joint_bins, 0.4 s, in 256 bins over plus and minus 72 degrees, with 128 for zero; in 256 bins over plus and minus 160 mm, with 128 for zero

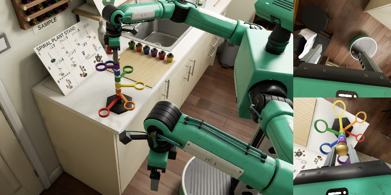R joints 104 6 -89 54 -80 100 -146, 715 -4 310, 0 0 -100, -27 96 0, 33. L joints 6 107 9 104 111 -100 17, 436 546 335, 0 0 -100, 0 -100 0, 110. Torso joints 701. Base. Camera 415 933 979, 11 -72 -69, -98 -18 3

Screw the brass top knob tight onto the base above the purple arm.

129 128 125 128 130 127 210 53 128 128 128 128 128 128 128 255 128 128 128 128
